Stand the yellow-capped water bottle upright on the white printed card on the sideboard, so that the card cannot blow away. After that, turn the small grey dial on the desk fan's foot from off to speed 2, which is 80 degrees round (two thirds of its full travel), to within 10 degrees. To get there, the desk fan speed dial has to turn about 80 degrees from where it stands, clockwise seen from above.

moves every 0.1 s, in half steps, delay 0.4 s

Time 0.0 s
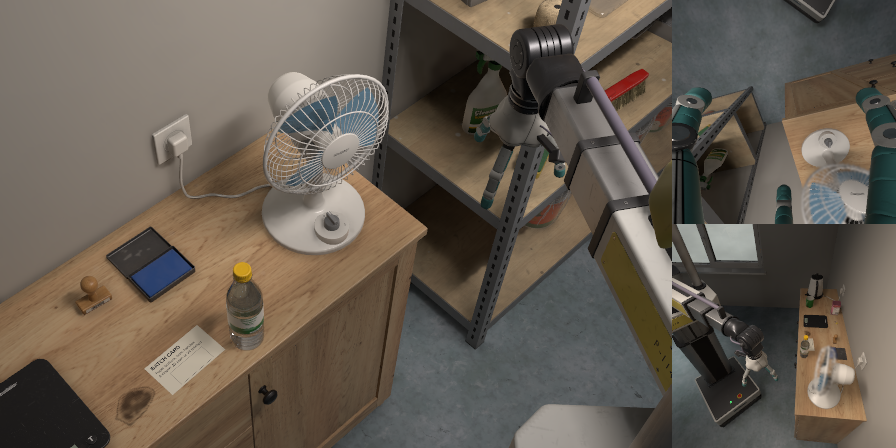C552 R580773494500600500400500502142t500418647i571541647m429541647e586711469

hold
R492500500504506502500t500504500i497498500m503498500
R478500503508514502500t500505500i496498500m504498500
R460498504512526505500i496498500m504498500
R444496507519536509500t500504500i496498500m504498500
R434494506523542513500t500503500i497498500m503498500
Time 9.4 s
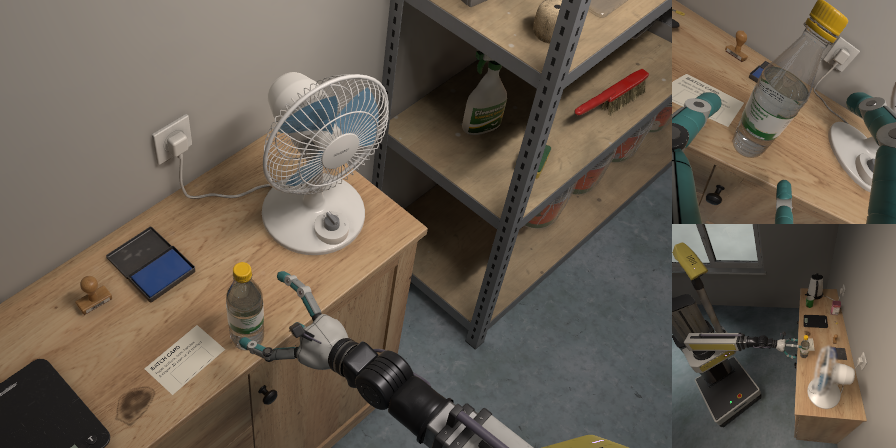C552 R487837461428528564567500575130t500427647i563536647m437537647e550818405

hold
hold
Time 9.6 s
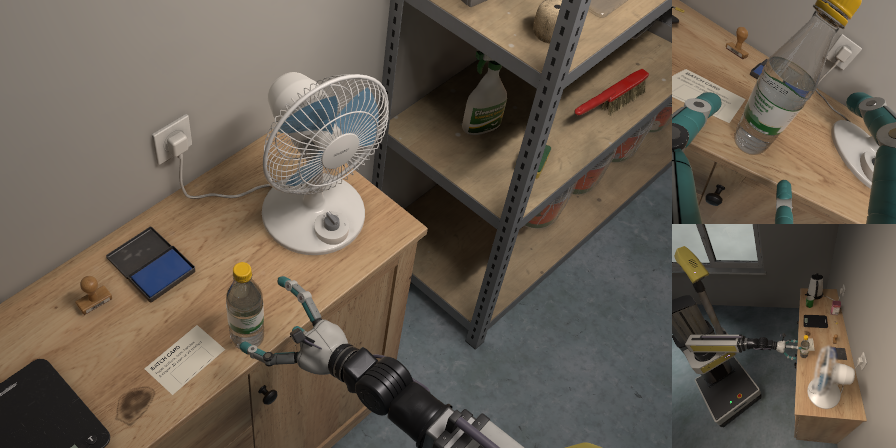C552 R486840461428527564567500575130t500427647i563536647m437537647e550823405

R483500513
R465500526
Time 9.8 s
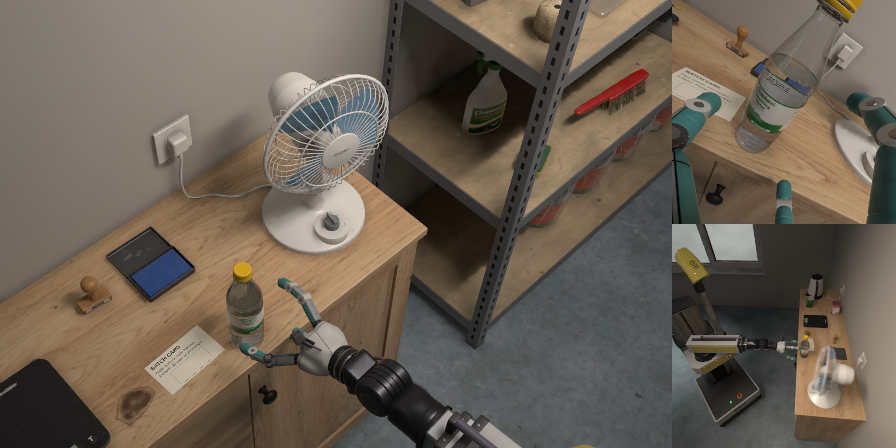C552 R486841461428527564567500575130t500427647i563536647m437537647e550824405

R456502533
R458500532
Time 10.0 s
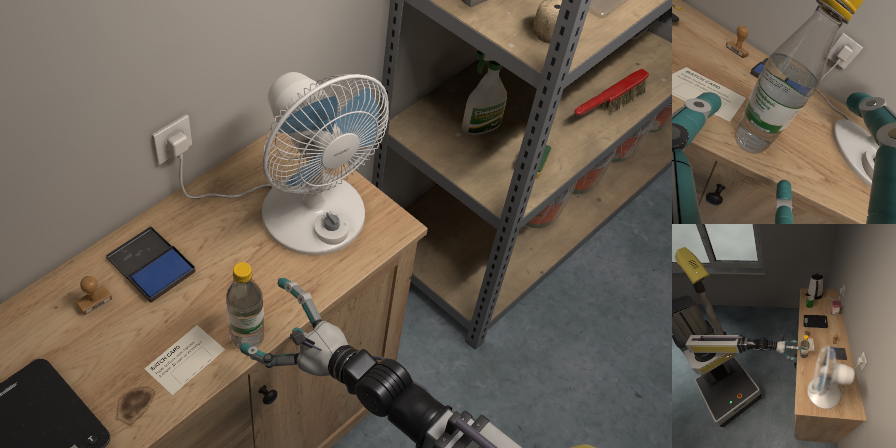C552 R486841461428527564567500575130t500427647i563536647m437537647e550824405

R465500526
R477500517
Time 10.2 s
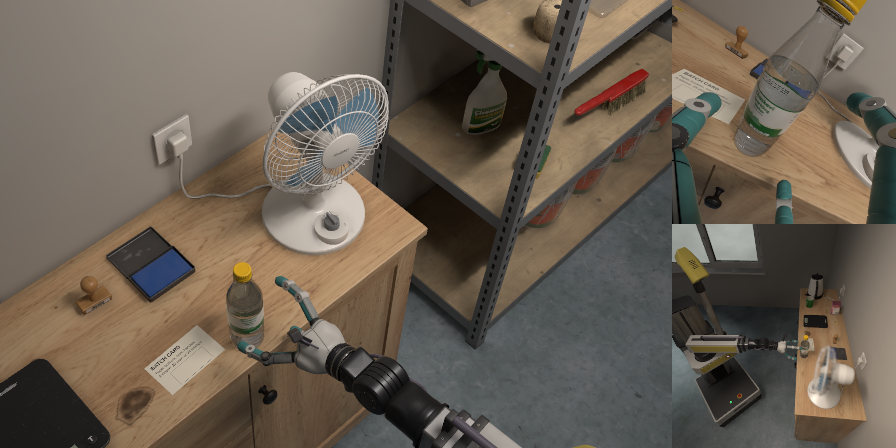C552 R485840462428527564567500575130t500427647i563536647m437537647e549824406

R490500509
hold
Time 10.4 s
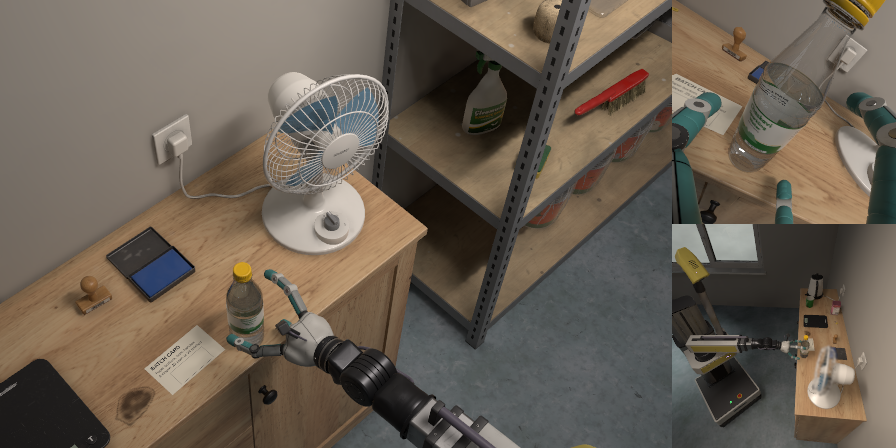C552 R479841466428527564567500575130t500427647i563536647m437537647e544824409

hold
hold
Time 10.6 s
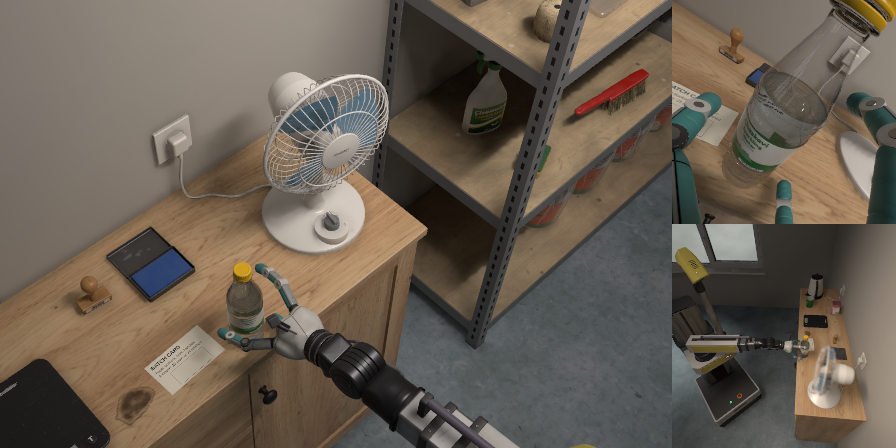C552 R476841469428527564567500575130t500427647i563536647m437537647e540824413

Rt500507500i494497500m506497500
Rt500523504i484491503m516491503
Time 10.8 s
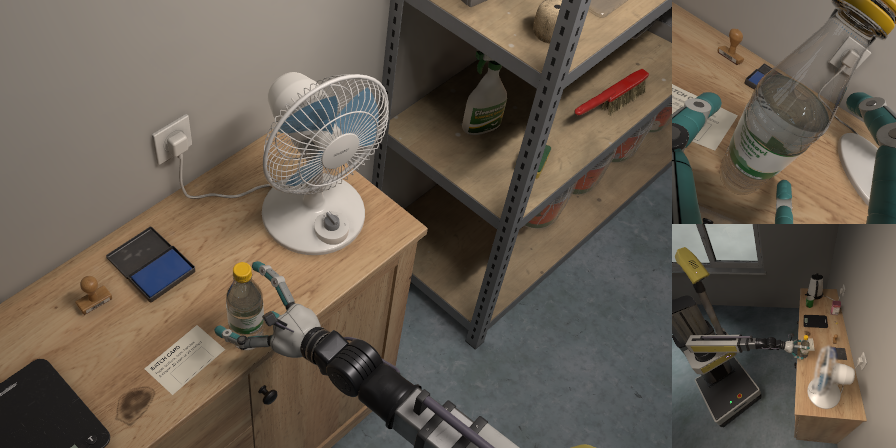C552 R475841470428527564567500575130t500427647i563536647m437537647e539824414

Rt500524504i484491503m516490503
Rt500522502i484490502m516490502
Ri484490500m516490500
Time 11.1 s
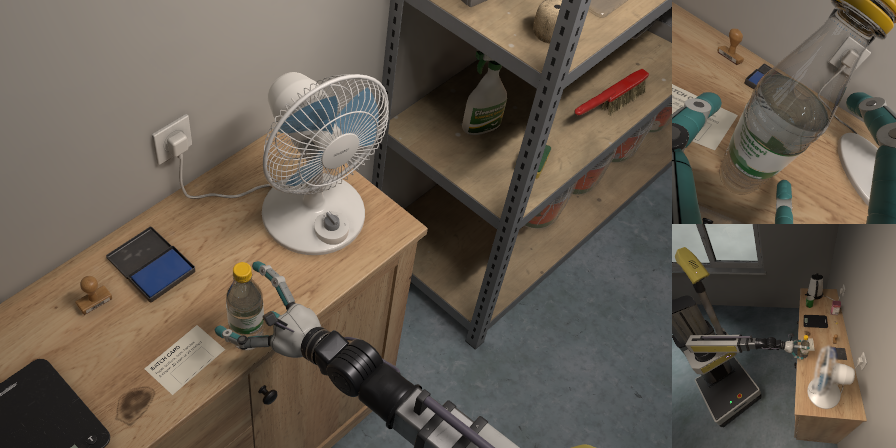C552 R475841470428527564567500575130t500427647i563536647m437537647e539824414

R500500500t500508498i484491499m516491499
Rt500509498i484491498m516491498
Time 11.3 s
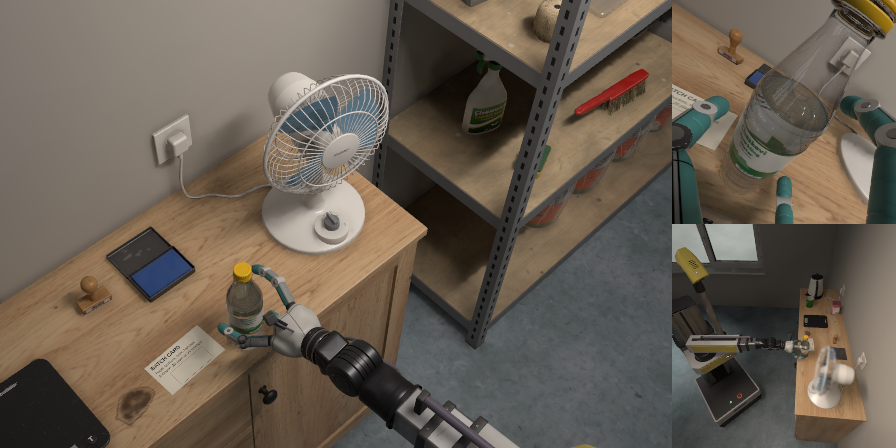C552 R475841470428527564567500575109t500440649i555532648m445532648e539824414

Rt500513497i485491497m515490497
Rt500518496i486489497m514489497
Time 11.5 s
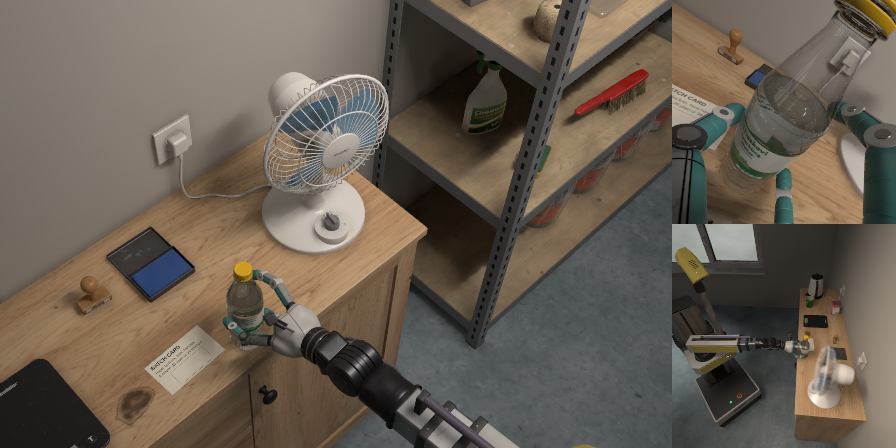C552 R475841470428527564567500575087t500451650i546526650m454526650e539824414

Rt500522496i487487497m513487497
Rt500526495i488485496m512485497
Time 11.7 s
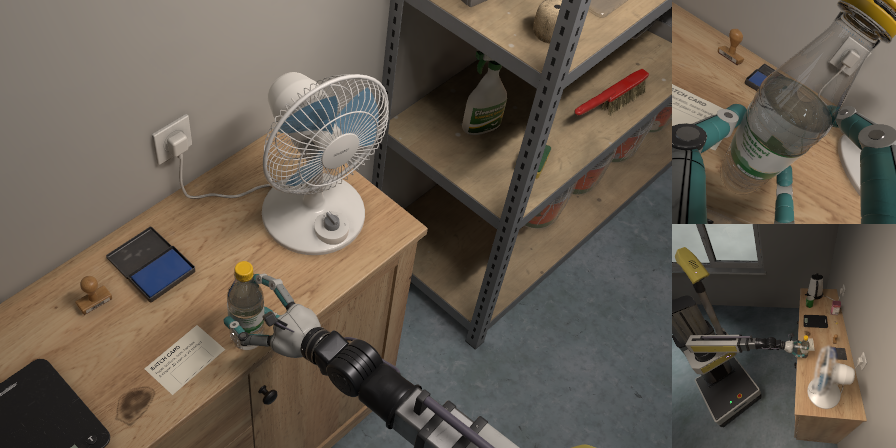C552 R475841470428527564567500575078t500451650i538523649m461524649e539824414

Rt500526494
R500498500
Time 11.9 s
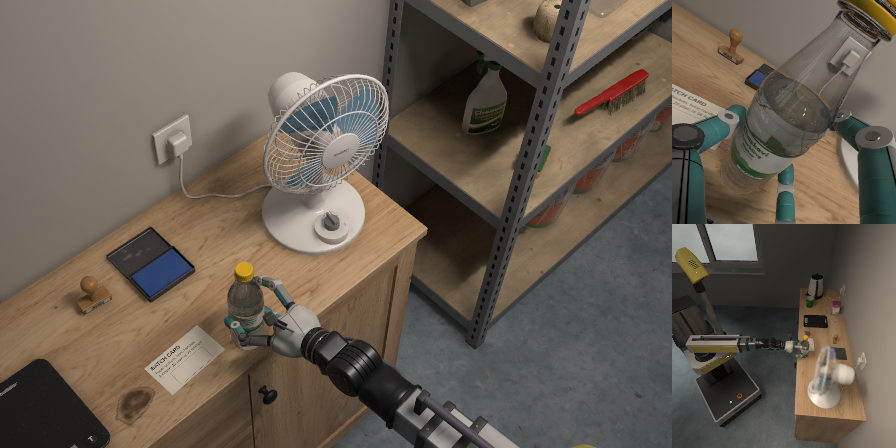C552 R475841470428527564567500575072t500452649i534522649m464523649e539824414

R502490498504498504500
R506480494506498508500
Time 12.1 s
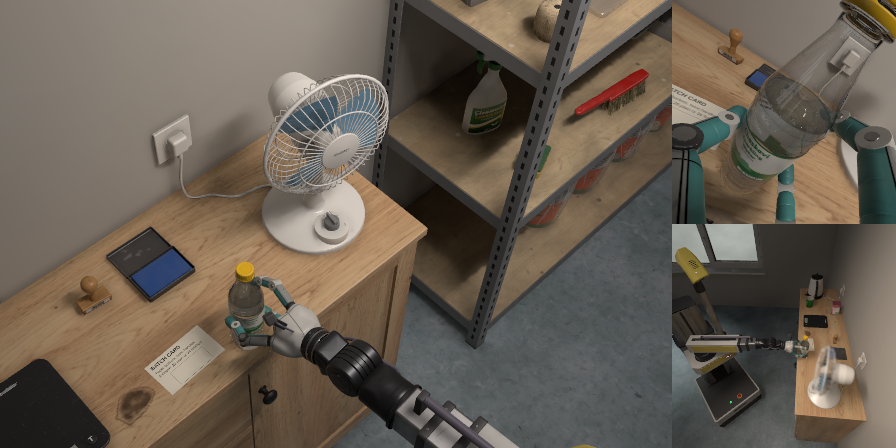C552 R475841470428527564567500575071t500453648i533522649m464523649e539824414

R507470490511500511500
R503464486513500513500
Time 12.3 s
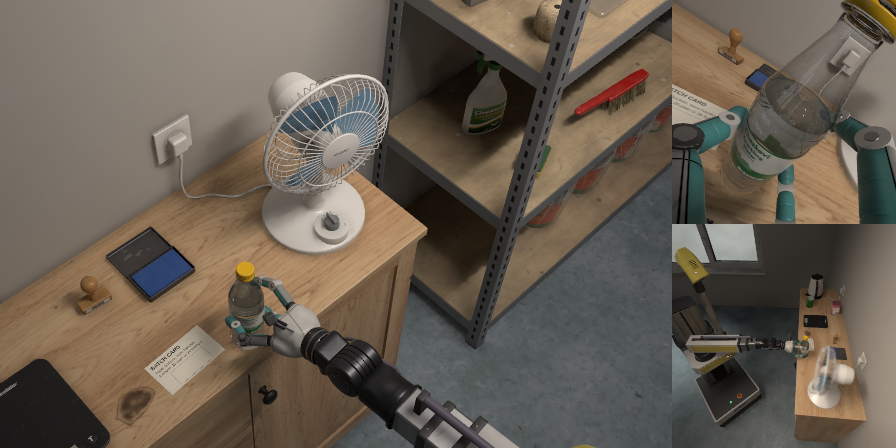C552 R475841470428527564567500575070t500454648i533522649m464523649e539824414

R479466479511496511500
R452474471507492510500
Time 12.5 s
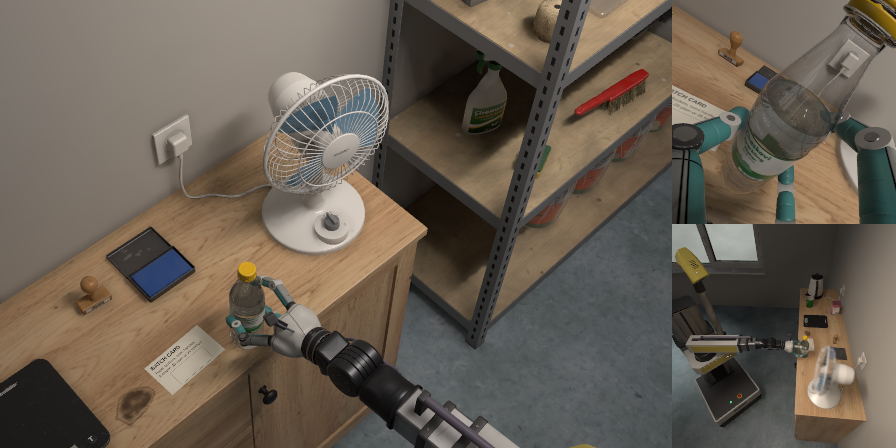C552 R475840470428526564566500575070t500455648i533523649m464524649e539824414

R434484468504490506500
R428492470502488502500
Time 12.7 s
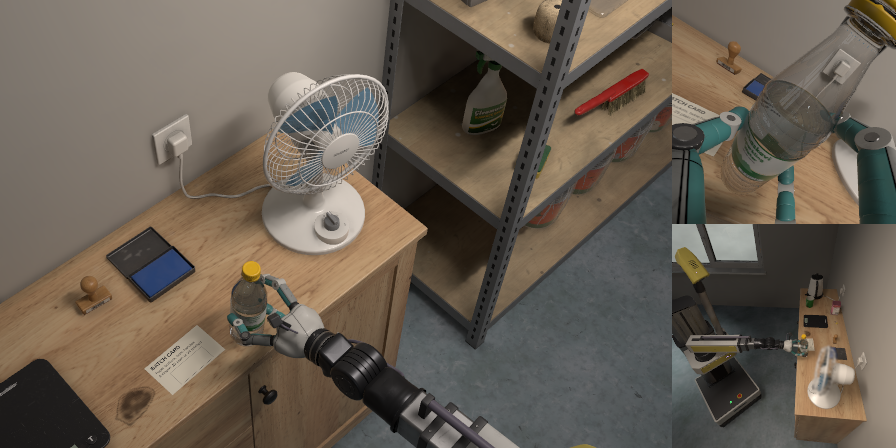C552 R476836468426519565566500575070t500455648i532523649m464524649e541824412

R424500470500488500500
R426506472498490498500
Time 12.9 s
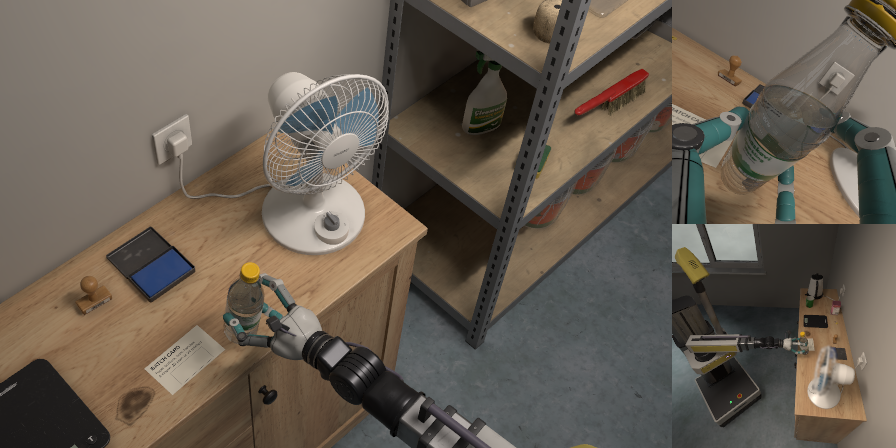C552 R473833466424514564565500576070t500455648i532523648m464524649e540824410

R441516481494492494500
R457524490491494490500
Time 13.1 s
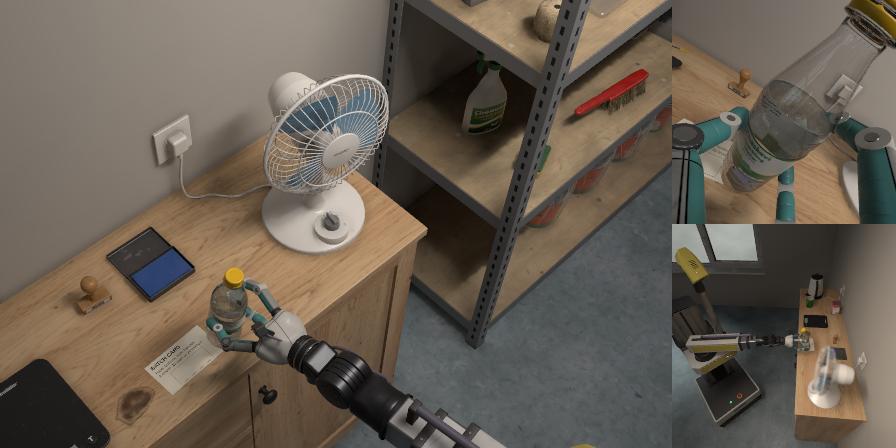C552 R465832462422512561562500579070t500455648i532523648m464524649e536824409

R478522497493496490500
R490514501496498492500
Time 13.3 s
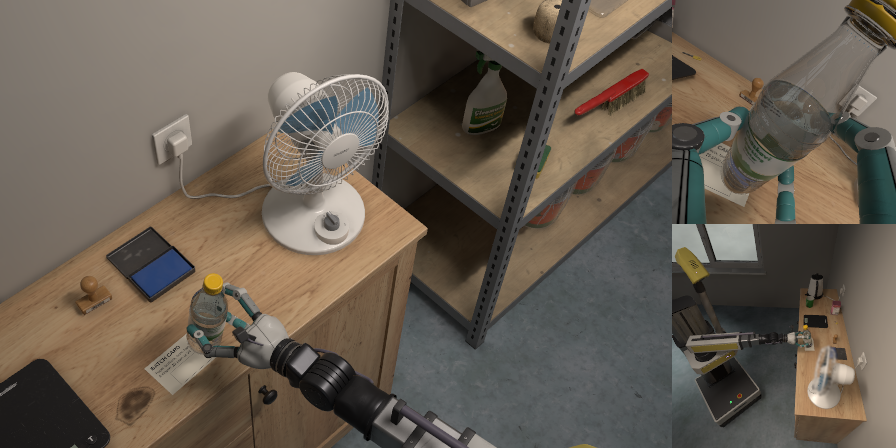C552 R459832460420512559559500581070t500455648i532523648m464524649e530824409

R498506500
R500502500
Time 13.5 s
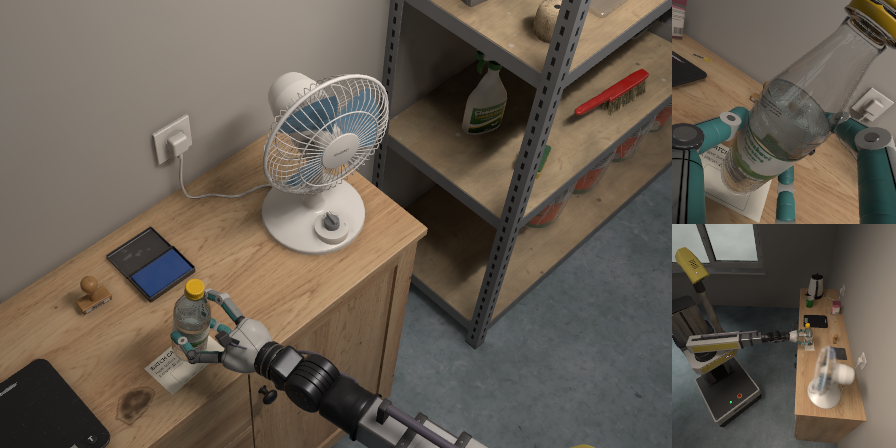C552 R451834458418516556556500583070t500455648i532523648m464524649e524824409

hold
hold
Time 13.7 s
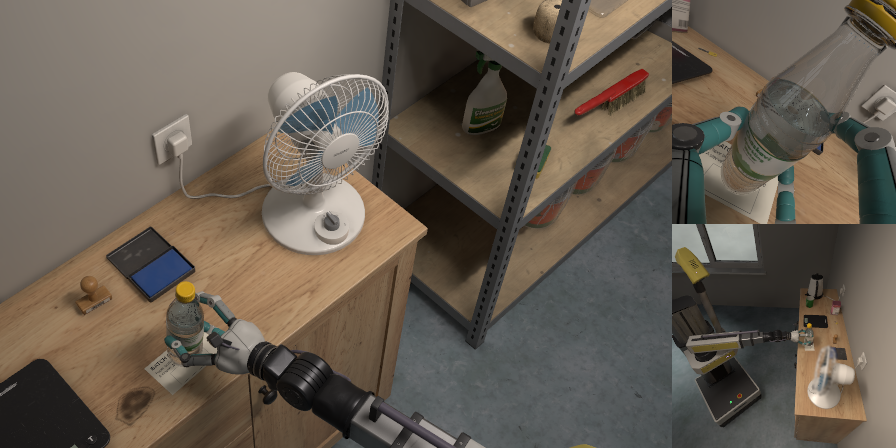C552 R449837457418520554555500583070t500455648i532523648m464524649e521824410

R500504500498500498500
R500510502496500496500
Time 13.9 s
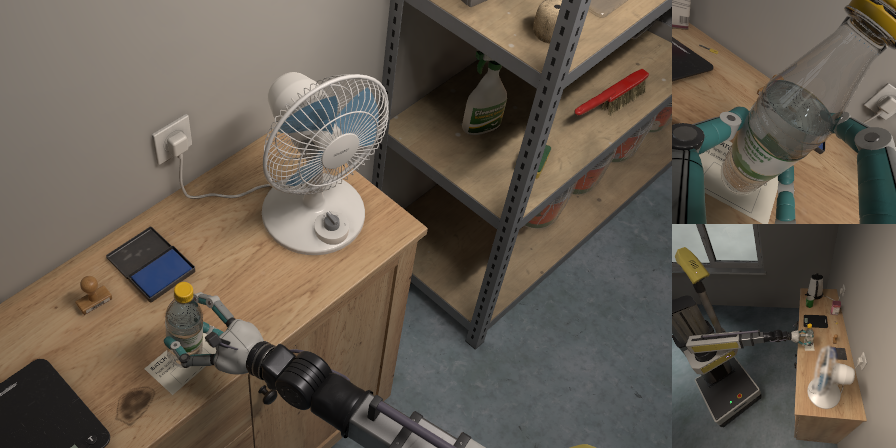C552 R449837457419521554555500583070t500455648i532523648m464524649e521824410

R500510504496500494500
R500510502
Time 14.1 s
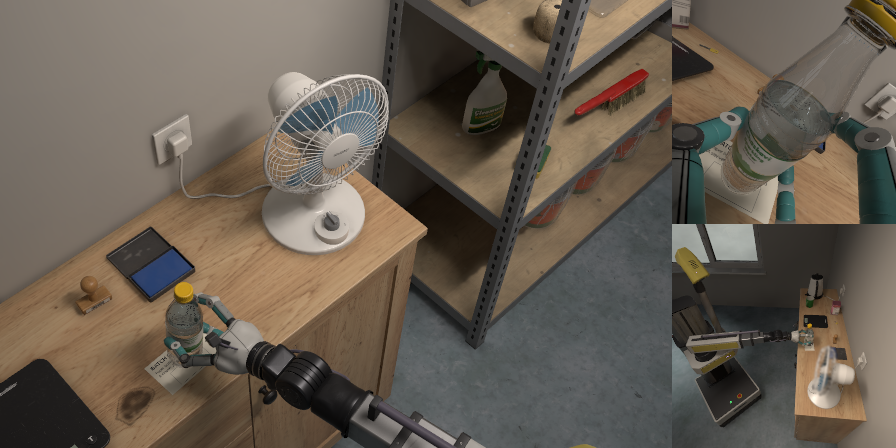C552 R449837458419521554555500583070t500455648i532523648m464524649e521824410

R500508502498500496500
R500508502
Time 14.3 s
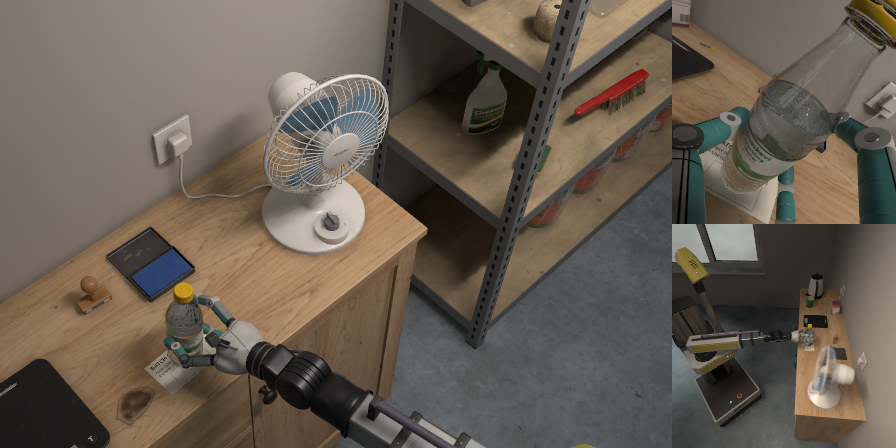C552 R449838458419522554555500583070t500455648i532523648m464524649e521824410

hold
hold
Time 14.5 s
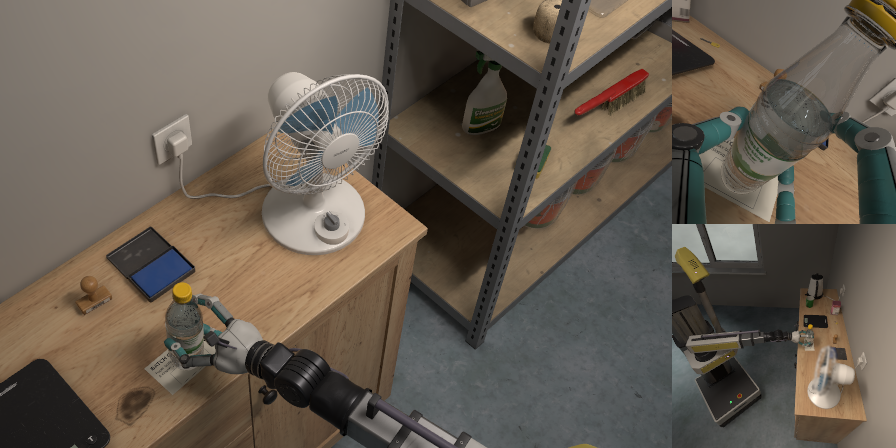C552 R449839458419525554555500583070t500455648i532523648m464524649e520824411

Rt500487500i509505500m491505500
Rt500477498i516509500m484509499
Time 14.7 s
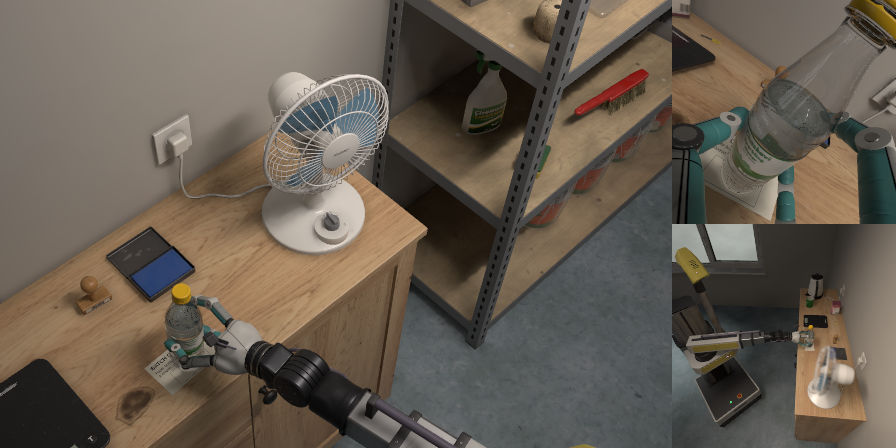C552 R449840458420527553555500583070t500455648i532523648m464524649e520824411

R500500500500500500500t500477497i516509500
R500502500t500477495i516509499m484509498
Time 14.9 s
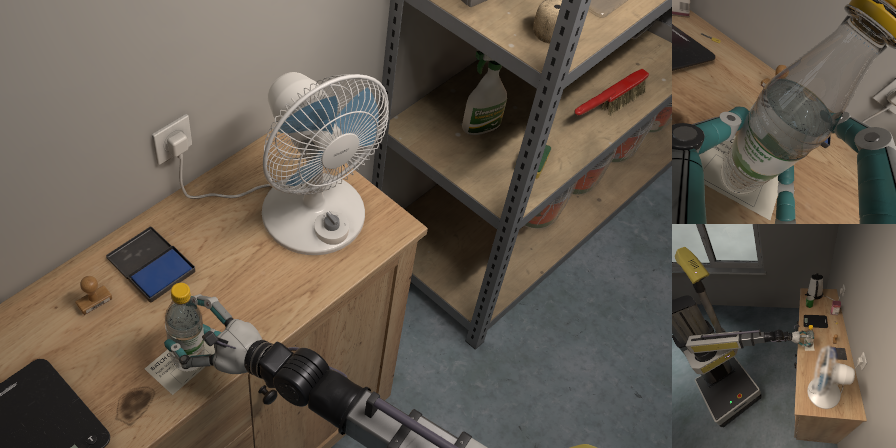C552 R449840458420527553555500583070t500455648i532523648m464524649e520824412

Rt500490499i515507498m487506498
Rt500497501i511503498m492502499
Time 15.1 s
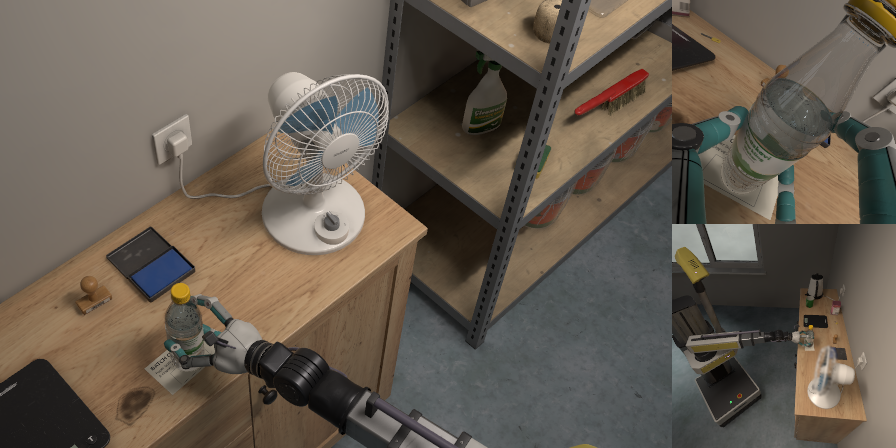C552 R449841458420527553555500583075t500451648i535524649m462525649e520824412

Ri506500498m497500499
Rt500503501i502499499
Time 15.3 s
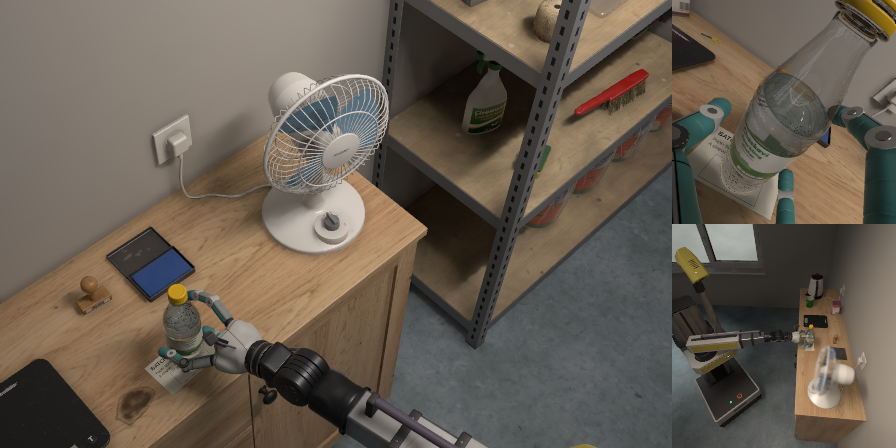C552 R449841458420527553555500583104t500434646i546531649m451531649e520824412

Rt500503501
hold
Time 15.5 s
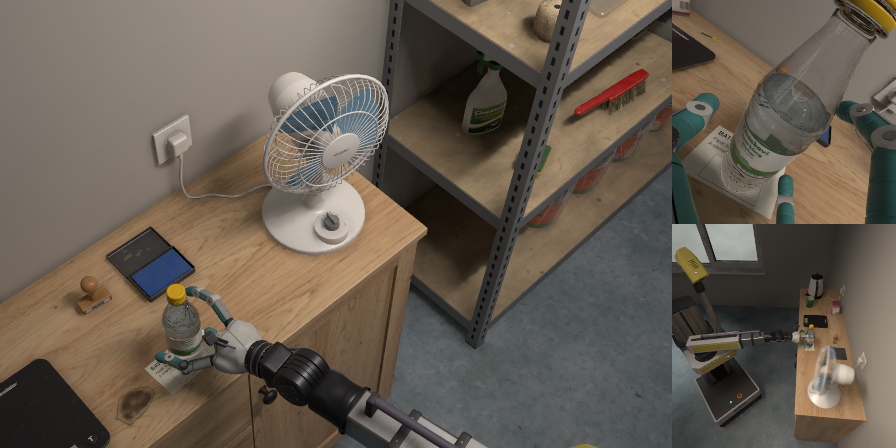C552 R449841458420527553555500583121t500426645i554535648m443535647e520824412

hold
R517498487t500503500i499499500m501499500
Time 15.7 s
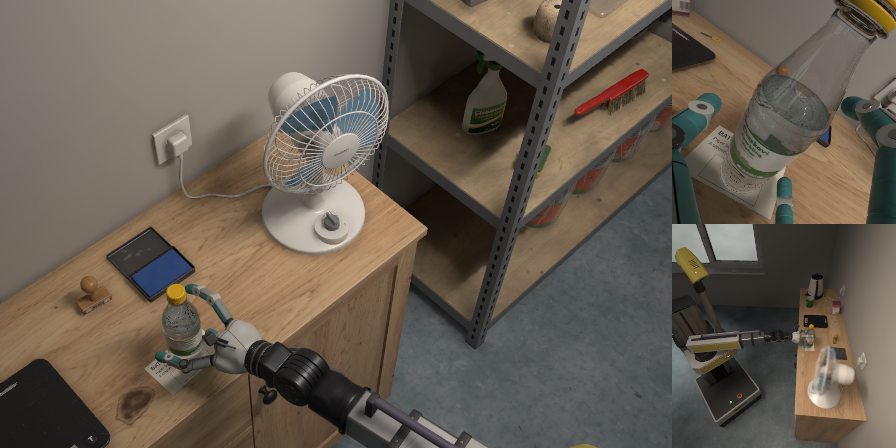C552 R449841458420527553555500583122t500428646i558534647m442534647e520824412

R540496472502500502500t500506500i496497500m504497500
R566492456502500504500t500509500i493495500m507496500
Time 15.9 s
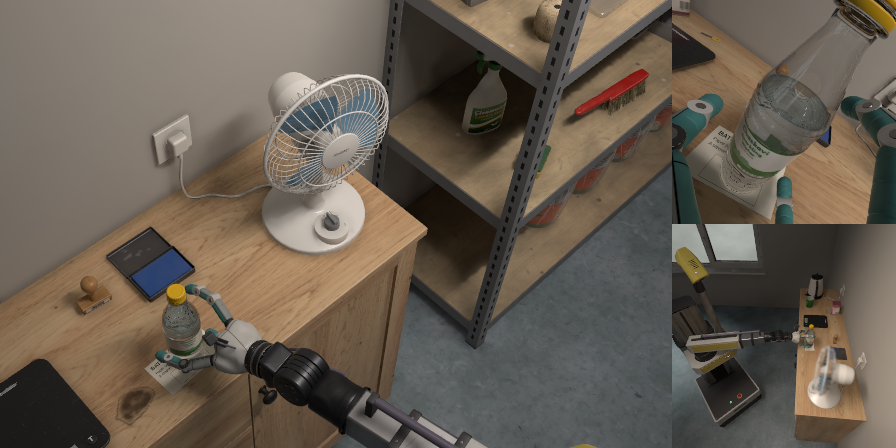C552 R449841458420527553555500583121t500429646i558534647m442534647e520824412

R581492449504500504500t500510500i491494500m509495500
R592492465512496497500t500509500i490494500m510494500
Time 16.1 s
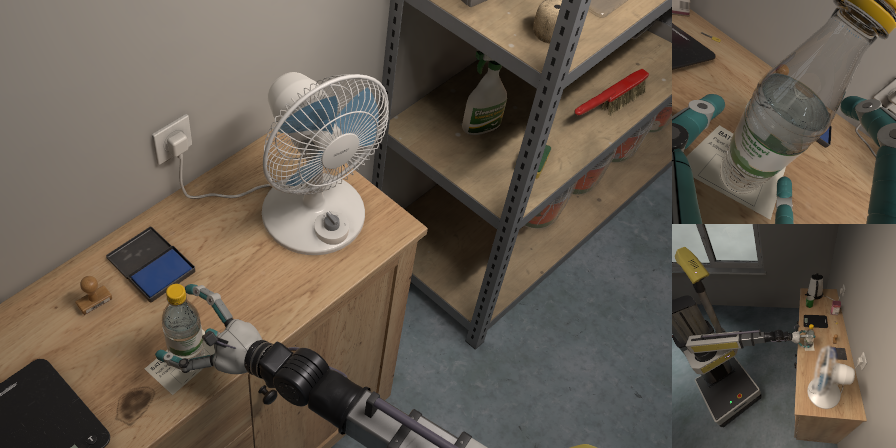C552 R449841458420527553555500583120t500430647i558534647m442534647e520824412

R595494487520490491500t500507500i489494500m510494500
R581498514523488487500t500505500i489494500m510494500
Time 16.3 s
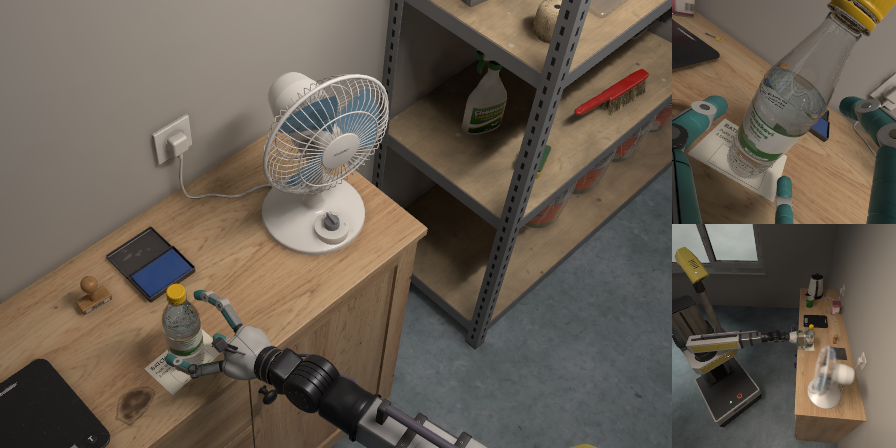C552 R454840454420526553555500583115t500434647i556533647m444533647e524824409

R560500533525488485500t500505500i489494500m510494500
R548502543525486485500t500507500i496497500m509495500
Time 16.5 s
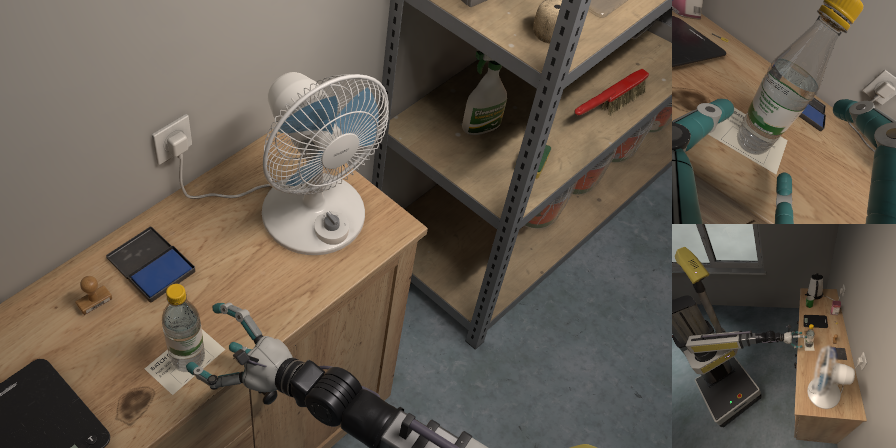C552 R464839449419525554555498584102t500440647i551529647m449530647e532824403

R557502551529484482500t500508500i496497500m504497500
R567502556535482480500t500509500i497498500m503498500
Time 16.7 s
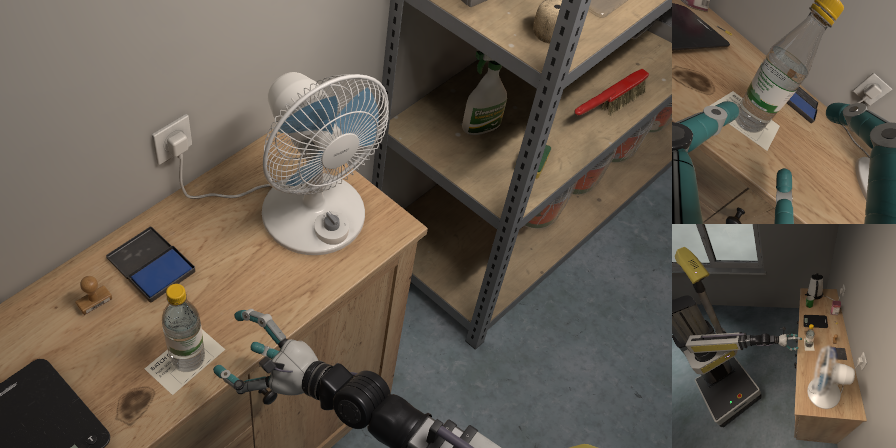C552 R474839449418524552551490585090t500445647i544526647m455526647e543824401

R575504556539480478500t500505500
R579504552539480478500t500505500
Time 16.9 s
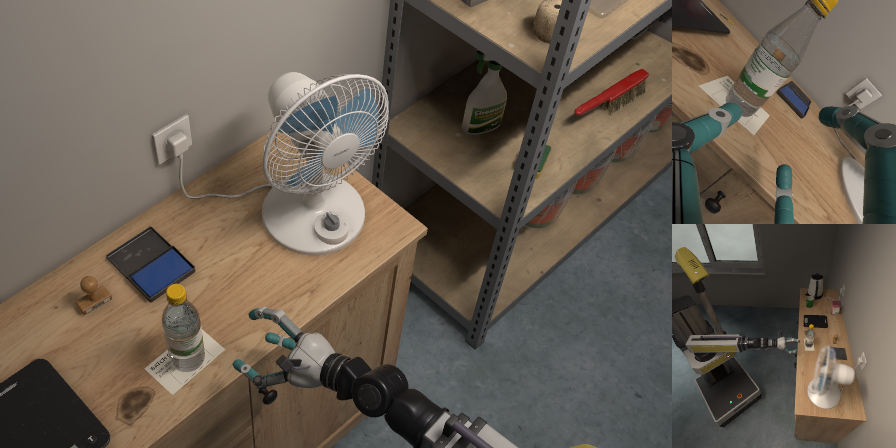C552 R480839453417524551546479586079t500447647i538522647m461523647e549824404

R579504548539480478500t500502500i498499500m503498500
R575504544539480478500t500507499i491495498m510494498
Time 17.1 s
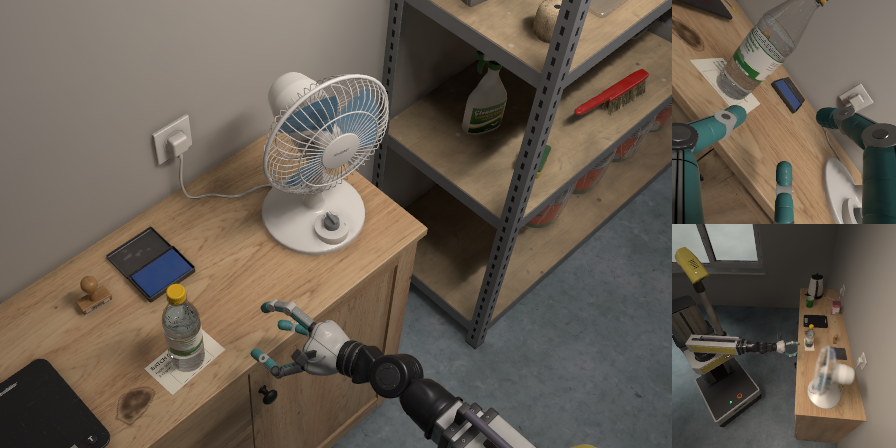C552 R484839457416524549541470586074t500451647i538521647m464521647e554824409

R569506548539480478500t500502500i499500500m501500500
R563506557539480478500i501501500m498501500
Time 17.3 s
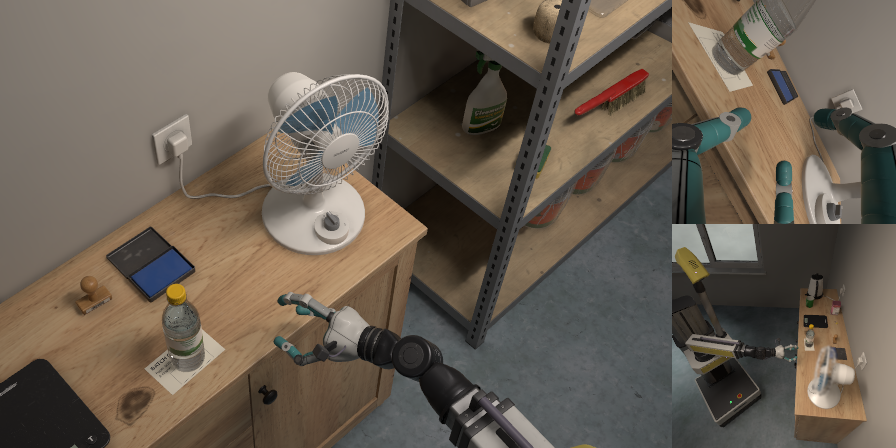C552 R494839465414524545529452582068t500456647i535520647m465520647e561824415

R558508567539480478500
R554508577539480478500
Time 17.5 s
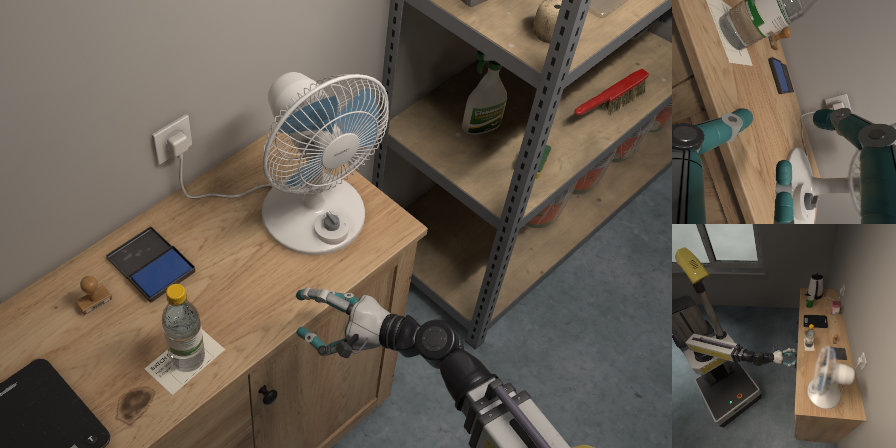C552 R503840470413525542519438576065t500458647i535520647m466520647e568824421

R549508585537480480500
R545510594537480480500
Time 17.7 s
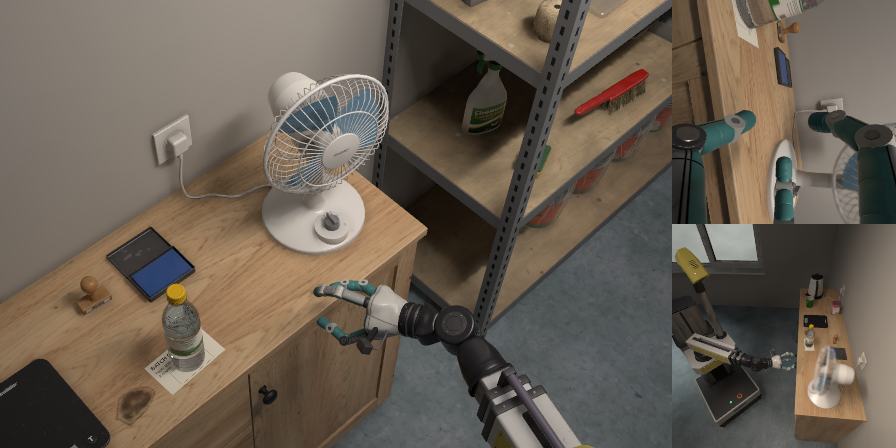C552 R510840475412526539508427568058t500461646i531518646m470518646e575824426

R538512602537480480500
R532514608535480480500
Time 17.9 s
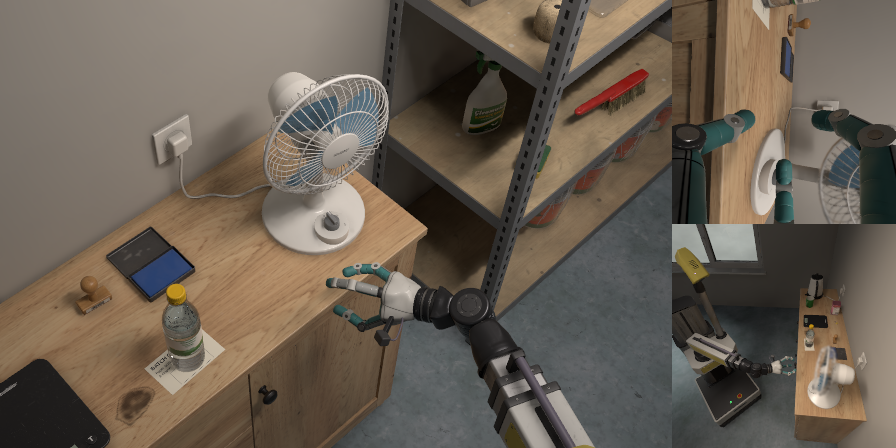C552 R516841482411527536497417556063t500460647i534519646m466519647e580824434

R522514605531482480500
R513514593525484485500
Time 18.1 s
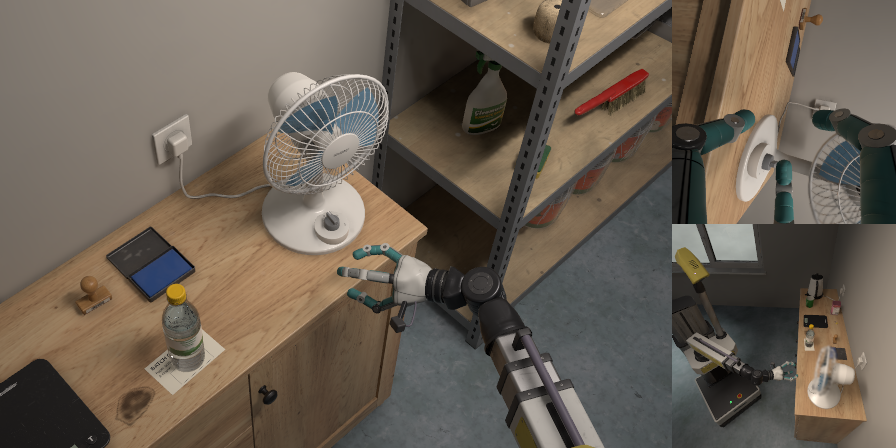C552 R521842492410529533487411544064t500460647i534520646m466520647e584824444

R506510572515490489500
R503506548510494493500
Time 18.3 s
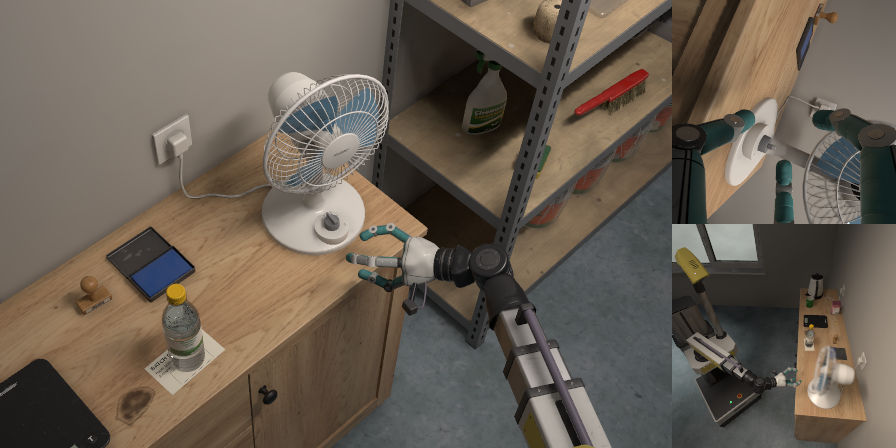C552 R525843500410530531480408533064t500460647i534520646m466520647e587824456

R499504524
R498502508502500498500
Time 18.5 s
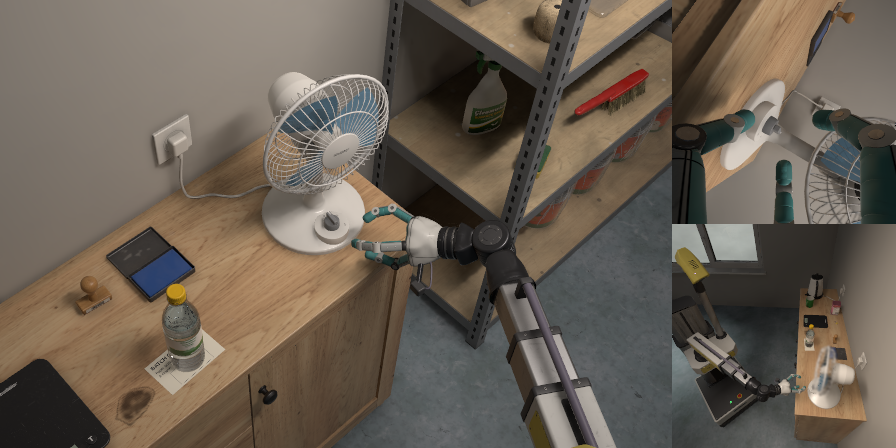C552 R527845514410534528470406517064t500460647i534520646m466520647e589824469

hold
hold
